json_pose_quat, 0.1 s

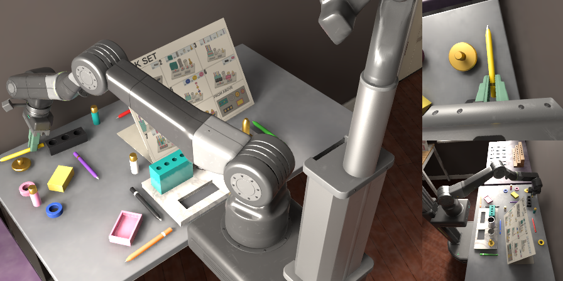R 782 257 817, 5 34 -94, 99 -14 0, 10. Base. Camera -517 577 1926, 59 -45 -67, -62 -78 -2
{"arm": {"position": [0.782, 0.257, 0.817], "rotation": [0.112, -0.742, -0.648, -0.130], "gripper": 0.010}, "base": [0.000, 0.000, 0.000]}

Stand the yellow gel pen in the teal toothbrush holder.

{"arm": {"position": [0.781, 0.257, 0.839], "gripper": 0.000}}
